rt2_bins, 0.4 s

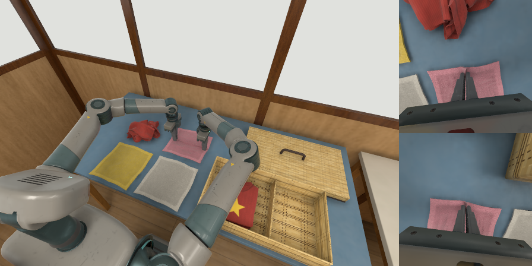R 719 -102 797, 0 -1 -100, -100 0 0, 4. L 718 99 798, 0 0 -100, 100 0 0, 4. Base. Camera 59 -334 1658, 64 26 -72, 38 -92 1

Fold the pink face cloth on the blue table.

0 130 128 153 128 128 128 255 131 128 153 128 128 128 255 128 128 128
